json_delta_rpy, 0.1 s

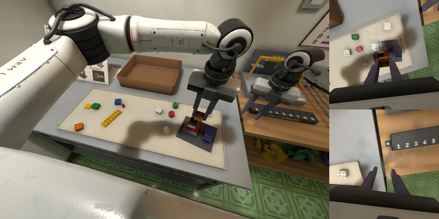R 549 -287 67, 0 0 -100, -29 -96 0, 48. L 426 -47 143, -1 1 -100, -19 -98 0, 30. Base. Head 14 52. Camera 143 19 498, 60 15 -78, 25 -97 0

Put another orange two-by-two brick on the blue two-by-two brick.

{"left": {"position": {"x": -3.4, "y": -17.8, "z": -4.1}, "rotation": {"roll": -0.2, "pitch": -0.1, "yaw": -0.3}, "grip": 0.00}}
